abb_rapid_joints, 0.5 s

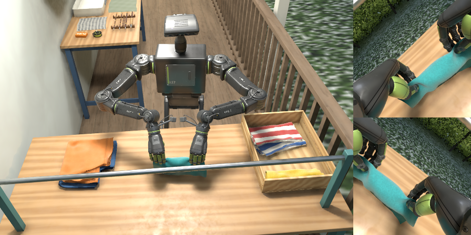R joints 78 35 -81 102 48 -67 62, 557 -71 929, 5 10 -99, 98 19 7, 2, tips 17 41 123, 20 59 126, 4 57 126, -13 51 122, -27 52 109. L joints 84 36 -88 102 51 -64 65, 556 79 931, 4 -10 -99, -98 18 -6, 7, tips 18 -37 124, 21 -60 126, 3 -58 125, -13 -53 122, -27 -54 109. Torso joints 393. Base. Camera 1587 90 2119, -75 -6 -66, -6 100 -3
T_ROB_R: MoveAbsJ [78.4,34.7,-81.3,101.6,48.4,-67.5,62.2], vmax, fine, tool0;
T_ROB_R: g_MoveTo 2.1;
T_ROB_R: Set_thumb [17.4,40.7,122.9];
T_ROB_R: Set_index [20.2,58.9,126.0];
T_ROB_R: Set_middle [4.1,56.9,126.2];
T_ROB_R: Set_ring [-13.1,51.1,122.1];
T_ROB_R: Set_little [-27.5,52.3,109.3];
T_ROB_L: MoveAbsJ [83.5,36.3,-87.6,102.0,51.5,-64.1,64.7], vmax, fine, tool0;
T_ROB_L: g_MoveTo 7.1;
T_ROB_L: Set_thumb [17.7,-37.0,123.9];
T_ROB_L: Set_index [20.8,-59.9,126.0];
T_ROB_L: Set_middle [3.3,-58.5,125.2];
T_ROB_L: Set_ring [-12.8,-52.7,121.8];
T_ROB_L: Set_little [-27.3,-53.6,109.4];
Set_torso [393.2];
Set_base [0.0,0.0,0.0];

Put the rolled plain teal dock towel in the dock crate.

T_ROB_R: MoveAbsJ [83.8,35.2,-79.7,104.5,50.5,-71.3,63.2], vmax, fine, tool0;
T_ROB_R: g_MoveTo 0.0;
T_ROB_R: Set_thumb [17.6,59.2,115.0];
T_ROB_R: Set_index [19.8,44.5,120.7];
T_ROB_R: Set_middle [4.6,49.2,122.6];
T_ROB_R: Set_ring [-13.0,50.6,122.0];
T_ROB_R: Set_little [-27.1,53.0,109.3];
T_ROB_L: MoveAbsJ [89.1,37.1,-86.2,104.7,54.0,-67.1,64.9], vmax, fine, tool0;
T_ROB_L: g_MoveTo 0.2;
T_ROB_L: Set_thumb [17.7,-57.8,115.7];
T_ROB_L: Set_index [20.3,-45.3,120.3];
T_ROB_L: Set_middle [4.3,-52.2,122.5];
T_ROB_L: Set_ring [-12.0,-51.9,121.2];
T_ROB_L: Set_little [-27.2,-53.6,109.4];
Set_torso [391.6];
Set_base [0.1,0.0,0.0];
